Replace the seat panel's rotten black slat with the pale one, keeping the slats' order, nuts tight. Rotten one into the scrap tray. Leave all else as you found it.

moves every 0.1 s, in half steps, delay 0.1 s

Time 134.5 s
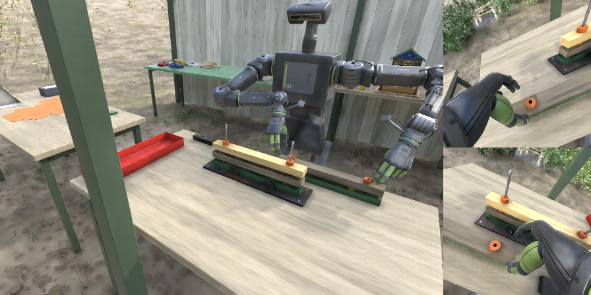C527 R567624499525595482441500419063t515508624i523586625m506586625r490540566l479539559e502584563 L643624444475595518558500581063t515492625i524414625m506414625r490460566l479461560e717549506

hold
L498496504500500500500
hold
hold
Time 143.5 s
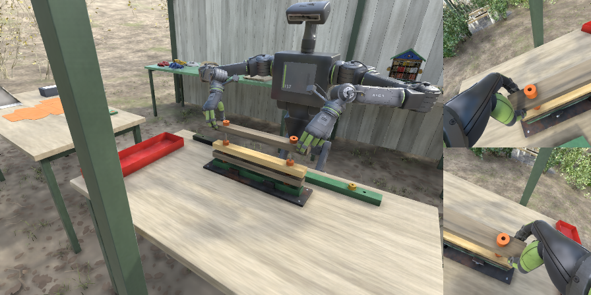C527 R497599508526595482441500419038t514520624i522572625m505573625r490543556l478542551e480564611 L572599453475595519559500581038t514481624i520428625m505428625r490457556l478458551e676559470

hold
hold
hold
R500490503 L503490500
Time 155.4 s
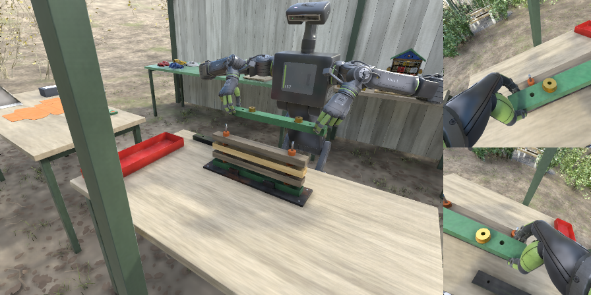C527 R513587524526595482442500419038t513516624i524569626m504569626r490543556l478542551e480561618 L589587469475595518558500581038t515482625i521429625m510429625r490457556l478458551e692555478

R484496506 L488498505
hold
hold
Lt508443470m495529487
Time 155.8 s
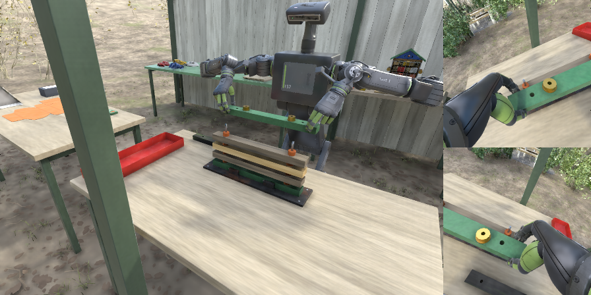C527 R509586525526595482442500419038t513516624i524569626m504569626r490543556l478542551e480560622 L584586471475595519558500581038t515482625i521429625m510429625r490457556l478458551e687556475

R499500501
Rt510557471i496468486m501470485
hold
L506498497
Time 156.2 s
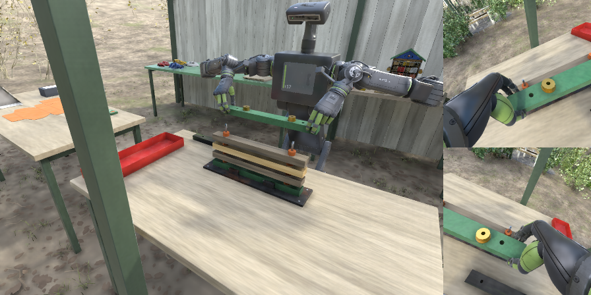C527 R509586525526595482442500419038t514517624i524570626m504569626r490543556l478542551e480560622 L584586471475595519559500581038t513482624i518429625m498429625r490457556l478458551e687556475

hold
Lm507529486
R496498501 L503498497
R492498494500502500500 L499500490
R485500484 L492500480
R473502465 L479502462
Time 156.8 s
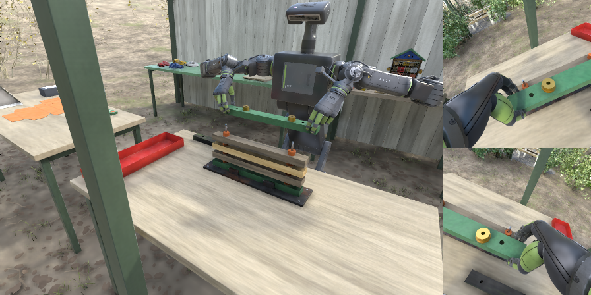C527 R508586525526595482442500419038t514517624i524569626m504569626r490543556l478542551e480561622 L584586470475595519559500580038t513482624i519429625m499429625r490457556l478458551e686556475

R462502450 L469502447t508443470m506530486
R457502442 L463502439e460502480
R458504446 L464504441e458500481
R468506459e500502465 L472506455e469504488
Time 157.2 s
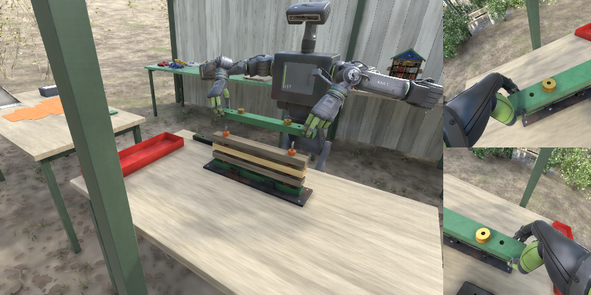C527 R501587515526595482442500418038t514516624i524569626m504569626r490543556l478542551e480563614 L577587460475595519559499581038t514481624i519428625m505428626r490457556l478458551e679557472

R480510475 L484510474t506444470m499529486
R491514487 L495514486
R497520497 L500520494
R497518500 L501520499
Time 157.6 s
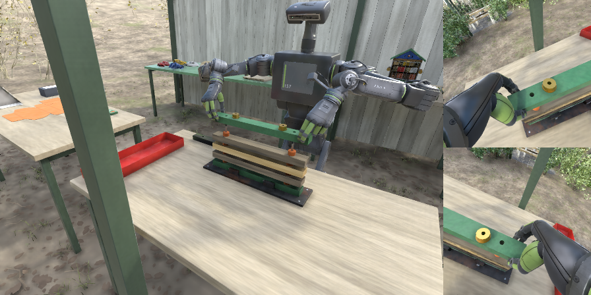C527 R496589508526595482442500419038t514516624i524569626m504569626r490543556l478542551e480563609 L572589453475595519558499581038t514481624i519428625m506428626r490457556l478458551e675558470

R499518501 L503520500
R499516501 L503518500
R499512501 L503516500
R499506501 L503508500
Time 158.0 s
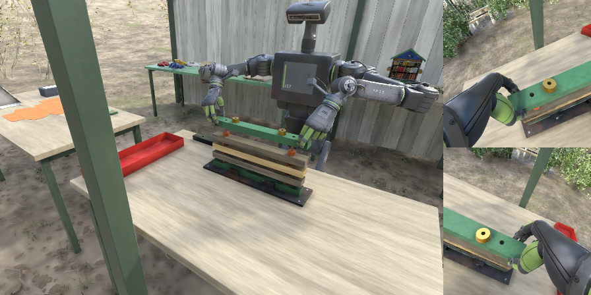C527 R496594508526595482442500419038t514516624i524569626m504569626r490543556l478542551e480565609 L572594453475595519558499581038t514481624i519428625m506428626r490457556l478458551e675560470

R500500503
L503498500
hold
R499498501 L503500500
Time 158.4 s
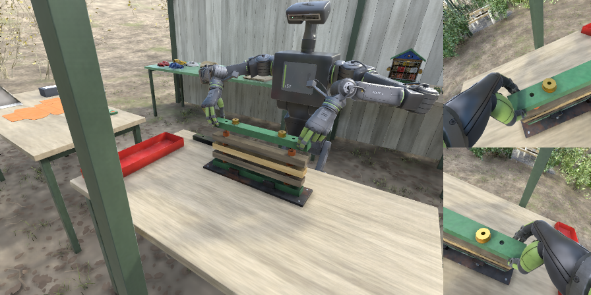C527 R496595508526595482442500419038t514516624i524569626m504569626r490543556l478542551e480566610 L572595453475595519558500581038t514481624i519429625m506428626r490457556l478458551e675560470

R499506501 L503508500
R500516503 L503516500
R500518503 L503518500
R499516501 L503518500
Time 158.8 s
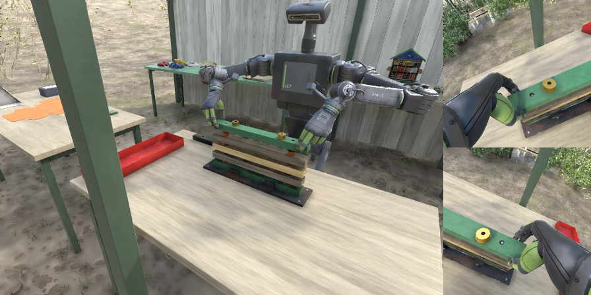C527 R496598508526595482442500419038t514516624i524569626m504569626r490543556l478542551e480567610 L572598453475595519558499581038t514481624i519429625m506428626r490457556l478458551e675561470

R499514501 L503514500
R500512503t507548482i496475491m501476490 L503512500t504454482i501525492m499523491
R500506503t502517497i499491498m501492497 L503508500t500483497i501508499m500508498
Rt500499500i501501500m500501500 Lt500501500i499499500m500499500
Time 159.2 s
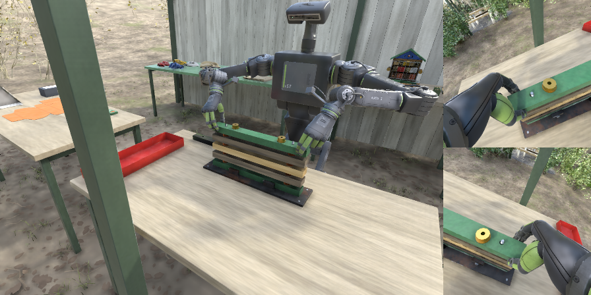C527 R496600508525595481442499419038t514516624i523569626m505570626r490543556l478542551e481568610 L572601453474595519558500581038t514482624i521429625m506428626r490457556l478458551e676563470

Rt500497500i501503500m499503500 Lt499503500i499497500m500497500
Rt500496499i500505500m499505500 Lt499504499i499495500m500495500
R501500501t500489498i500516499m500516499r500500503l500500503 Lt500514498i500482499m500484499r500502503l500502504
Rt501490499m501515499r500499503l500499503 Lt501512499i502485500m500486499r500503504l500501503
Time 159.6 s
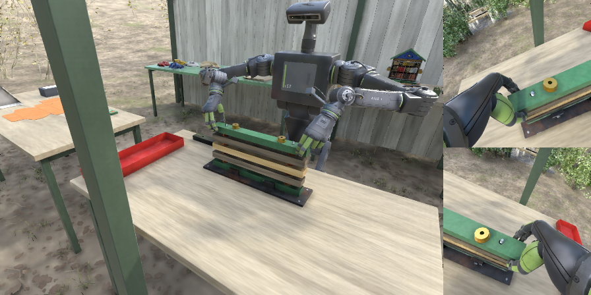C527 R496601508525595482441500419047t514512624i524574626m504574626r490543556l478542551e481568610 L572601453475595519558499581047t514486624i520424626m506424626r490457556l478458551e676563471

Rt501495500i500510499m501510499r500498507l501498506 Lt501506500i503493500m500492500r500502507l501502506
Rt500501501i500502500m501502500r500499503l500499504 Lt501499501m499500500r500500504l501501503
Rt500503501r500500502l500500503 Lt500497501i502503500m500502500r500500503l500500502
Rr500500502l500500502 Lr500500502l500500502
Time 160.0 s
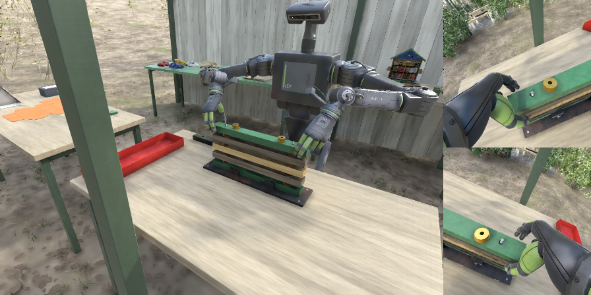C527 R496601508525595482441500419066t515505624i524586625m506586625r490541562l478540557e481568610 L572601453475595519558499581066t515495624i523413626m506413625r490459562l479461556e676563471

Rt500502500 Lt500498500r500500502l501501502
Rr500500502 Lr500500502l501501503
Rr500500502l500500501 Lr500500502
Rr500500502
hold
Rr500499501l501499501 L503498500
hold
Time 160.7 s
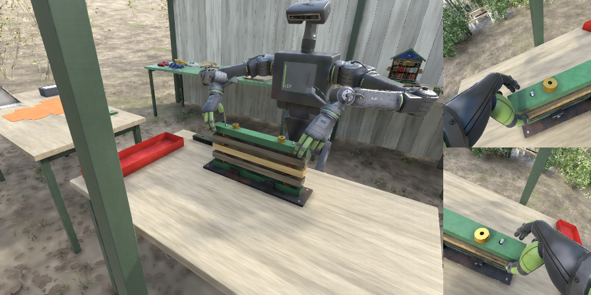C527 R496601508525595482441500419063t515508624i524586625m506586625r490541565l478540559e481568610 L572601453475595519558499581063t515492624i524414626m506414625r490459566l479461560e676563471

hold
hold
R503484503 L501484504
R503470503 L501468504
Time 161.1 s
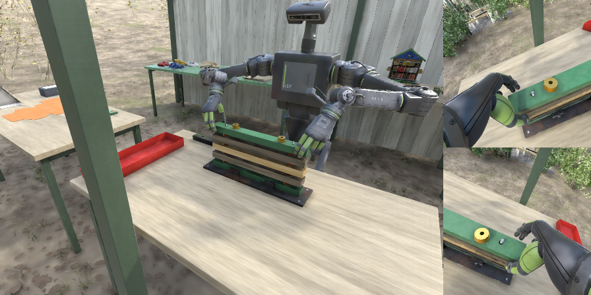C527 R496601508525595482441500419063t515508624i524586625m506586625r490540566l479539560e481568610 L572601453475595519558499581063t515492624i524414626m506414625r490459566l479461560e676563471

R503458500500496500500 L500458503500498500500
R504456499500490500500t500507500i500493500m501494500 L500458503499494499500t500494500i500506500m500506500
R506470497501480501500t500513500i500487500m501488500 L497470506497486497500t500488500i500512500m500512500
R509484495503468503500m500488500 L494484508497478497500t500488500i500512500m500512500
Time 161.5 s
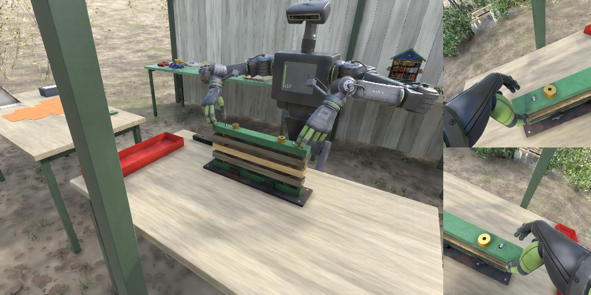C527 R496593508526595483445500416057t515511624i524582625m506583625r490540566l479539560e480566609 L572593453475595517556500583057t515489624i524418626m506417625r490459566l479461560e675560470

R513490493501452504500t501513499i499494500m500494499r500500499l500500499 L488492511497470494500t501486499i499506500m500506499r500500499l500499499e465488486
R516492491501438507500t500501500i500498500m500497500r500500501l500501500e499494476 L485492514496460493500t500498500i500503500m500503500r500501500l500499500e448488483
R519490491501426507500t501511498i499493499m500493498r500500499l500500499 L484490518497452491500t501488497i499508498m500507498r500500499l500500499
R522486488500418508500t502528491i498483496m499483495r500501498l500500498 L482488519497448491500t502473491i499517496m499516495r500500497l500500498
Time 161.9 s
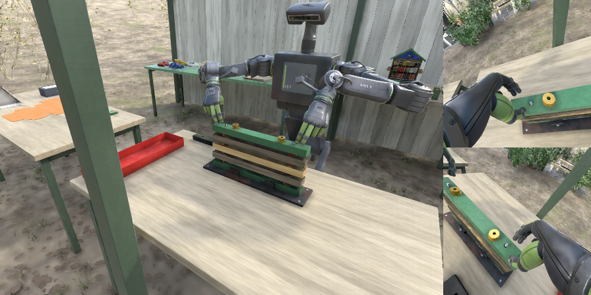C527 R499591506526597496482500402036t515522624i524573625m506573625r490540566l479539559e480565605 L569591455475597508532500595036t516477624i523427626m506427625r490460566l479461559e667558467

R524490488498414510500t500507499i500496499m500497499r500501500l501500500 L479490519498444489500t499503500i500499500m500499500r500500501l500500501
R524488488495416510500t499489502i501507501m500506502r500500501l500500501 L480490516500444489500t499512503l500500501e397484492
R524490491493416510500 L481490518500446489500m500491503r500500502e402462498
R524490491491416508500 L481488518500446489500
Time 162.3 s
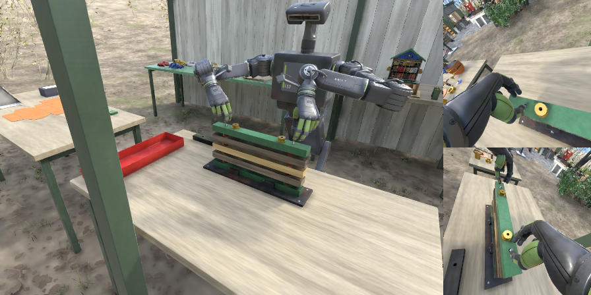C527 R503589503517598509544500410026t515529623i523569624m506570624r490540566l479539559e481565592 L565590458481598499491499600031t515475624i523429625m506429624r490460566l479461559e647556464

R524488491491414508500 L481488518502444490500m500499501
R524488491490414507500 L481490518505444490500e420418520
R524488491490416504500 L481488515505444490500e425402528
R524488494490416504500 L483486514506444492500e428424534
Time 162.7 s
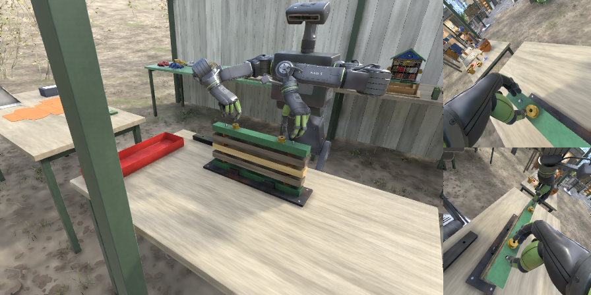C527 R508587501505599509589500454036t515521624i524573625m506572625r490540566l478539559e487563576 L561588461491599495451500587037t515479625i523428625m506427625r490460566l478461559e628544467

R524490494489418502500e538470432 L482490516507448493500e432446536
R521490494489426500500e533456445 L484490512506452495500e441458536
R517492495492438500500e530452456 L487490512506460495500e451472532
R513492496493450498500e527458464 L490492510506468497500e462480527
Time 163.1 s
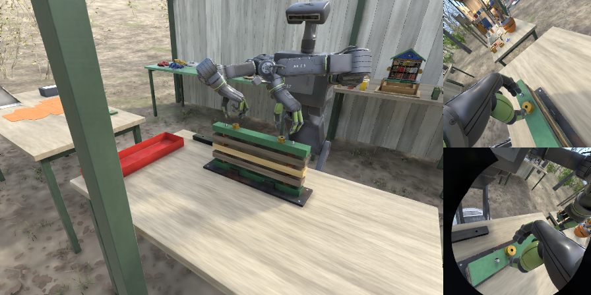C527 R512585499500600503599500512037t515521624i524573625m506572625r490540566l478539559e494556562 L557586464498600497421500562037t515479625i523428625m506427626r490460566l478461559e614531474

R510494499496466498500e521472475 L495494507504478499500e475488517
R507496499497480500500e515484484 L498496504503488500500e483494511
hold
L501500501500498500500e493494507
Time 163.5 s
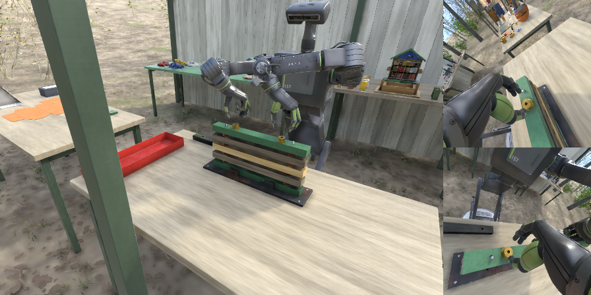C527 R513585498500600501594500534037t515521624i524573625m506572625r490540566l478539559e498550557 L555585465499600500413500550037t515479625i523428625m506427626r490460566l478461559e609527479

Re501492499 Le494488508
hold
L503496503e494492505
R503498503 Le495490507
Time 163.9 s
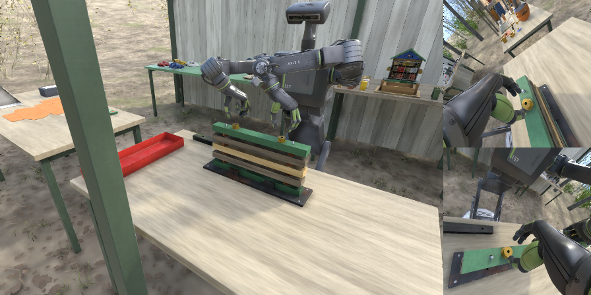C527 R513585498500600501594500534037t515521624i524573625m506572625r490540566l478539559e498548557 L555585466500600500413500549037t515479625i523428625m506427626r490460566l478461559e608525480

hold
L501498501
hold
hold
R503512500 L501512501e494498505
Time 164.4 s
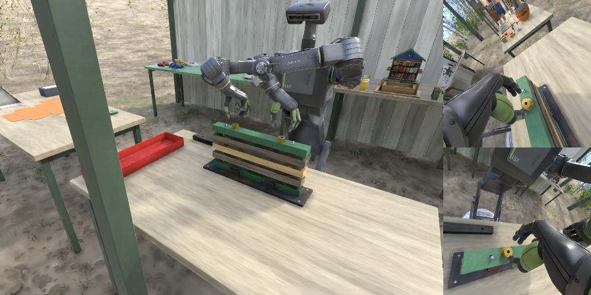C527 R513585498500600501594500534037t515521624i524573625m506572625r490540566l478539559e498548557 L555585466500600500413500549037t515479625i523428625m506427626r490460566l478461559e608523481

R504526499 L503526503e490498507
R504534499 L503534503e491508503
R503534500 L503536500e492518497
R501530501 L503532500e493520495
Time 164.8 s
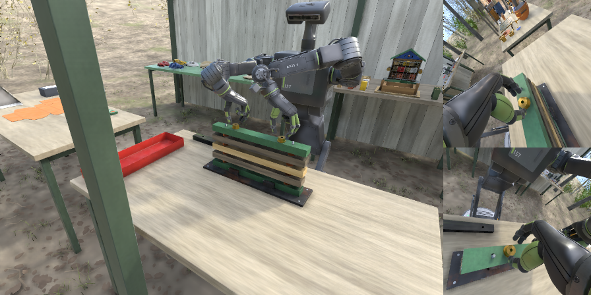C527 R513591497500600501594500534037t515521624i524573625m506572625r490540566l478539559e498551557 L555591466500600500413500549037t515479625i523428625m506427626r490460566l478461559e607523481

R501522501 L504524502e494514497
R503512503 L503514503
hold
hold
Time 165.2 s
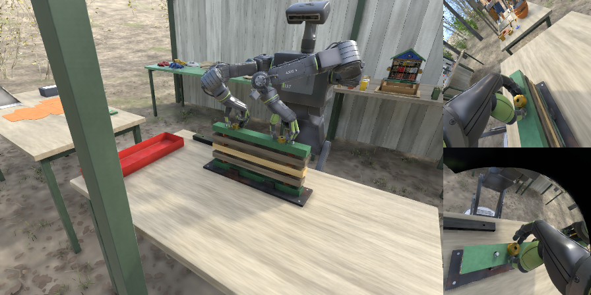C527 R513595497500600501594500534037t515521624i524573625m506572625r490540566l478539559e497554558 L555596466500600500413500549037t515479625i523428625m506427625r490460566l478461559e606526481

Rt500505500i500495500m500495500 Lt500494500i500504500m500505500
Ri500490500
R503498500i500494500 Lt500494500i500504500m500505500
Rt500503500i500496500m500495500 Lt500495500i500504500m500505500
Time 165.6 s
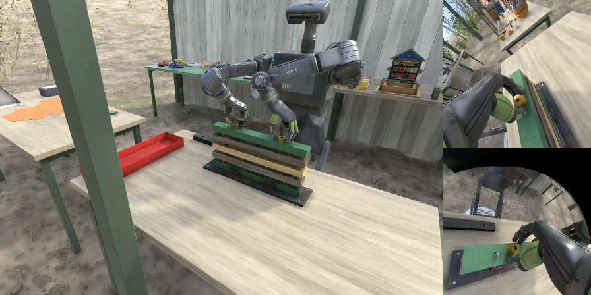C527 R513595497500600501594500534027t515525624i524566625m506568625r490540566l478539559e497554558 L555596466500600500413500549029t515475625i523431625m506431625r490460566l478461559e606526481

Rt500503500i500498500 Lt500495500i500504500m500505500
Lt500498500i500502500m500501500
Rt500499500i499500500m501500500 Lt500492497i500502499m500503498r500500499
Rt501507499i499497499m500497499r500500499l501500499 Lr500500498l501500498
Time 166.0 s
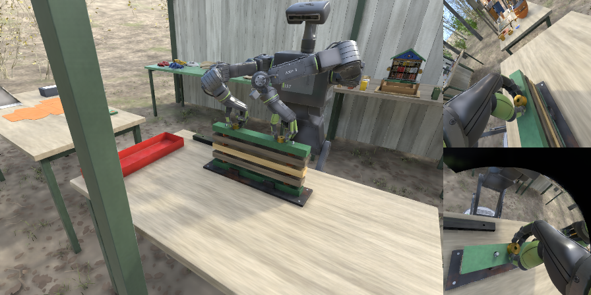C527 R513595497500600501594500534023t515527624i524565625m506564625r490540566l478539559e498554557 L555596466499600500413500549024t515473625i523434625m506434626r490460566l478461559e606526481

Rt501514496i499493498m500494497r500500497l501500497 Lt500491498i500503500m500505499r500500497
Rt502519494i499491497m499491496 Li500504500m500505499r500500497l501500497
Ri499491497r500500497l501500497 L503496500t501491498i499505499m500506498r500500497
R503488503i499490497m499490497r500500497l501500497 L501488501t501489497m500506498r500500497l500500498
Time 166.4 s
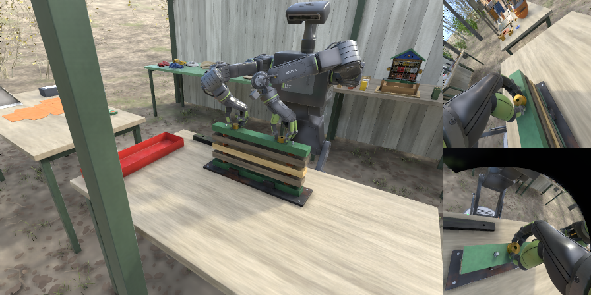C527 R513595497500600501594500534019t515530624i524564625m506563625r490540563l479539557e498554557 L555596466500600500413500549021t515471624i524435625m506435625r490460563l479461557e606526481

R500480503i498489497 L503480500t501487497i499505499m500507498r500500497l500500498
R494476505t501516495i498489497r500500497l500500498 L509476497i499506499r500500497l500500498
R487480509r500500497l500500498 L517480492t501486496i499507498m499508497l500499498
R472488517 L530488483t501485496m499509497r500499498l500499498
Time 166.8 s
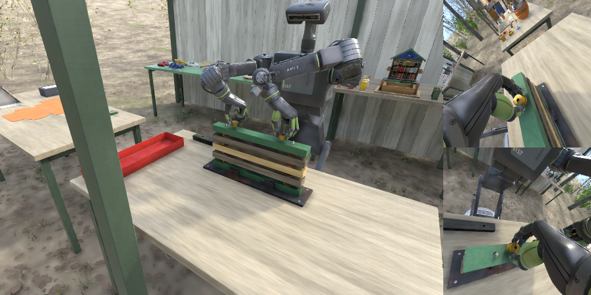C527 R512592498500600501594500534019t515530623i524564625m505562625r491540560l479539554e497552558 L556592465500600500413500549020t515470624i523435626m507435626r490460559l479461554e607524481

R462496524 L542496475l500499498
R464498523m501492496r499501498l500501499 L541500476t501484495i499507498r500499498l500499498
R474498516 L529500484
R487498509 L514498492
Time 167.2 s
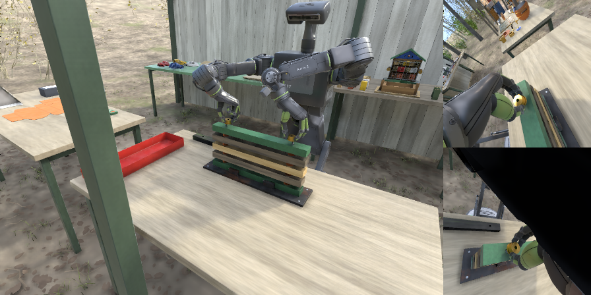C527 R505591502500600501594500534019t515530623i524564625m506562625r490540557l479540552e495552561 L564592460499600500413500549020t515470624i523436625m506435626r491459557l478459552e614523477

Rr500502499l500501499 Lt501486496m500508497r499499499l500499499
Lt501487496i500506498
L503498503r499498499
Lm500507497
R503502500 L503502503m500508497
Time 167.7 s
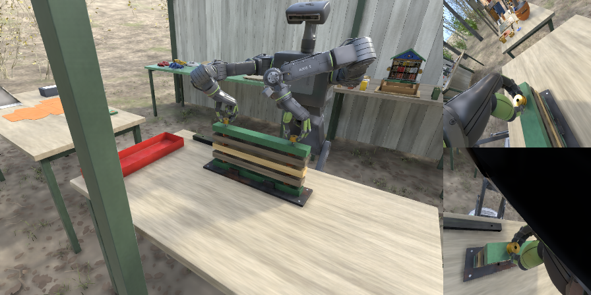C527 R503591503500600501594500534019t515530623i524564625m506562625r490542556l478541551e494552562 L565592459500600500413500549019t515470624i524436625m506435626r490458556l478458551e616523477

R503506500 L501506501t501485496
R503508500 L501508501t501484495i498507498m500509496
R501508501 L501508501
hold
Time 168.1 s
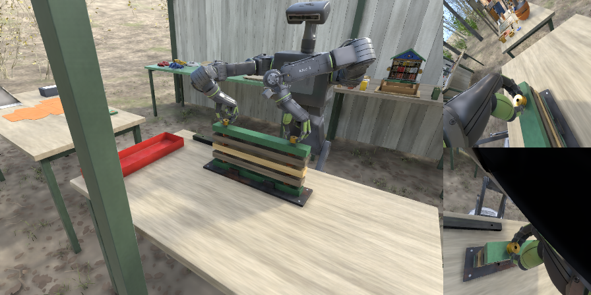C527 R503593502500600501594500534019t515530623i524564625m507563625r490542556l478541551e495553561 L565593459500600499413500549019t515470624i524436625m506435625r490457556l478458551e616524476

R501504501 Lt501482495i499508498
R501500501 Lt501481494m499510496
hold
L503506503t502481494
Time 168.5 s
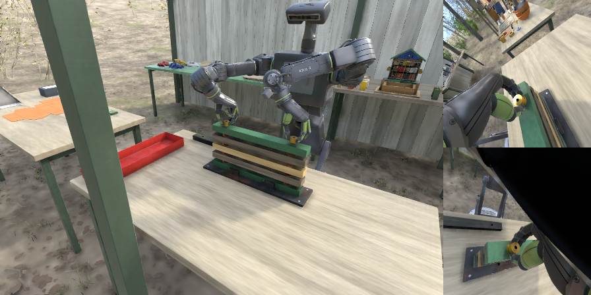C527 R503594502500600501594500534019t514530623i524564625m507563625r490542556l478541551e495553561 L565593459500600499413500549019t515470624i524436625m506435625r490457556l478458551e615524476

hold
L503504503
L500504500
hold
L503504500
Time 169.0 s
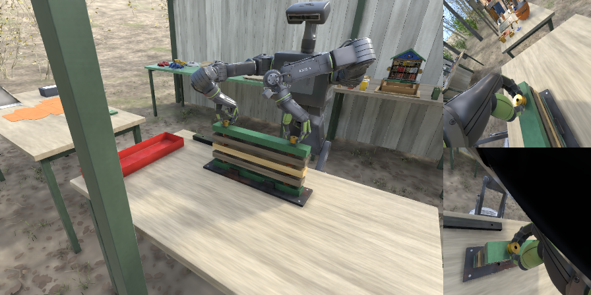C527 R503594502500600501594500534019t514530623i524564625m507563625r490542556l478541551e495553561 L565593459500600499413500549019t515470624i524436625m505435625r490457556l478458551e615524476

Rt504516496r500501499l500501500 L504504499
L507504502
L507504505
L505504506
